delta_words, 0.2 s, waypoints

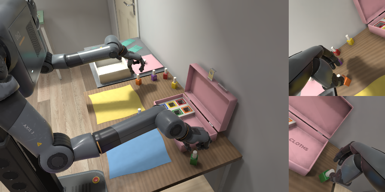R 165 692 526, 7 100 3, 95 -7 29, 32, tips 17 23 123, 26 71 125, 6 71 124, -13 40 66. L -78 675 1069, 7 100 1, -93 7 -37, 31, tips 17 -23 123, 26 -71 125, 6 -71 124, -13 -40 66. Base. Camera 793, -3 63 78, 100 5 0

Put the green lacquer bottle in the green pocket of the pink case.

R right 2 down 1 away 2 tipaway 0 open 4t499498500i500502500m500502501r500500501 L right 4 down 15 away 29 ccw 1 open 4t500502500i500498500m500499501r500500500 B500500500
